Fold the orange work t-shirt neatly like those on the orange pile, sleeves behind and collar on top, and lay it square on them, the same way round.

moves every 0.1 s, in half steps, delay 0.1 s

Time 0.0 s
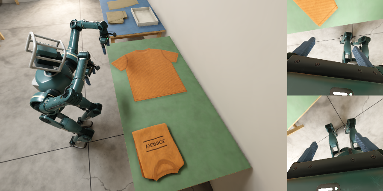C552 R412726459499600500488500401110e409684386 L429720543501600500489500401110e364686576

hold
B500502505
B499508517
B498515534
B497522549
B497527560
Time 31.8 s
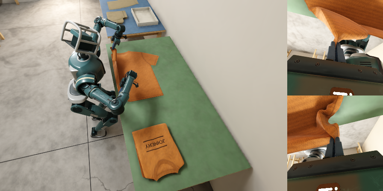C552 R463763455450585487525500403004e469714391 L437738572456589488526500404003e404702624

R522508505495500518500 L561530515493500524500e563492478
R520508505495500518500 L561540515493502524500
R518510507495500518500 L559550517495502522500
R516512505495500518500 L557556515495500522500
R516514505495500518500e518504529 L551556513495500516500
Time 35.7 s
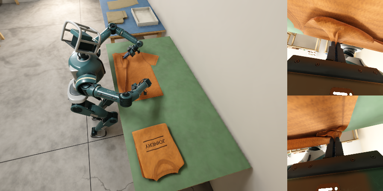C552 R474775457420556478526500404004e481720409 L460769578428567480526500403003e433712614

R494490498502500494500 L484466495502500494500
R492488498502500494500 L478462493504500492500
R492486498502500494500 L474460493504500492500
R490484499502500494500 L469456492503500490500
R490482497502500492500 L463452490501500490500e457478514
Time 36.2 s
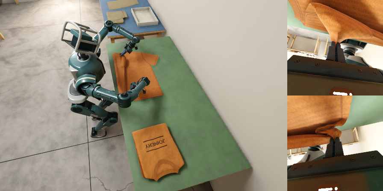C552 R472772457423561479526500403004e479718406 L454759577434573482526500404003e425708618

R488480497502500492500 L453446489501500490500
R486480497502500492500 L447444487503500490500
R490488497 L449450487503500488500
R496496498 L459462490503500490500
R502502500500500504500 L484488497500500500500
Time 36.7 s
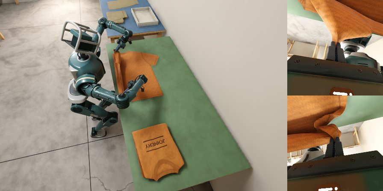C552 R469768456427566480526500403004e476714402 L441745573443580484526500403003e412704623

R504506502498500506500 L508514502498500508500
R508510502498500508500 L524534507497500512500
R508510502498500508500 L533542508497500512500
R506510502498500506500 L533538508497500512500
R506510502498500504500 L528530506497500512500
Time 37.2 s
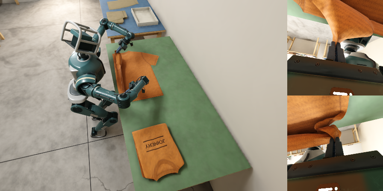C552 R471769456423561480526500403004e478716404 L445751574436575482526500404003e415705622

R506510502498500504500 L524524507499500510500e529502488
R504508502498500504500 L522520507498500508500e525500489
R504508502498498504500 L520518505498500506500
R504508502 L516516503498500506500
R504504500500500502500 L508508504
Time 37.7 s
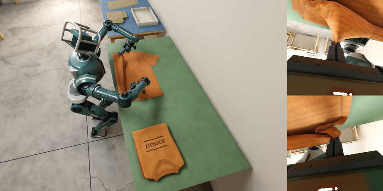C552 R472772457421557478527500404004e479718407 L451757576430569481527500404003e423707619

L502502502
R500500500
hold
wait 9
R498498500500500498500 L496490498500500498500
R498496500 L492480498502500496500
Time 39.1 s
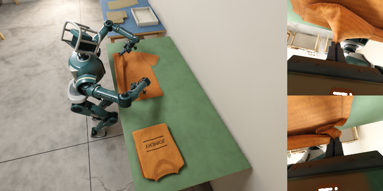C552 R473772457421557478526500404004e480719407 L452758576429568481527500404003e425707618

R496494498502500498500e496488494 L490476497502500494500
R496492498502500498500 L488474497502502494500
R496492498500500496500 L484470497502500494500
R496492498500500496500 L482466495502500492500
R494490498502500496500 L478462493503500490500
